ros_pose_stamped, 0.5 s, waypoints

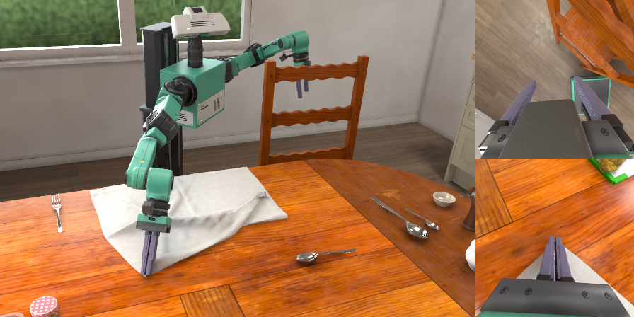R 365 -806 764, 17 -59 -79, -97 -22 -5, 2. L 404 329 917, 17 5 -99, 0 -100 -5, 80. Camera 937 -1568 1552, -36 82 -45, 91 42 4
right_pose: {position: {x: 0.3649, y: -0.8064, z: 0.7637}, orientation: {x: 0.734, y: -0.595, z: 0.269, w: 0.185}}
right_gripper: {position: 0.0020}
left_pose: {position: {x: 0.4037, y: 0.3290, z: 0.9165}, orientation: {x: -0.996, y: 0.000, z: -0.083, w: 0.023}}
left_gripper: {position: 0.0800}

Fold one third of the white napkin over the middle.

right_pose: {position: {x: 0.3396, y: -0.7946, z: 0.7967}, orientation: {x: 0.734, y: -0.596, z: 0.268, w: 0.186}}
right_gripper: {position: 0.0000}
left_pose: {position: {x: 0.4038, y: 0.3284, z: 0.9167}, orientation: {x: -0.996, y: -0.001, z: -0.083, w: 0.023}}
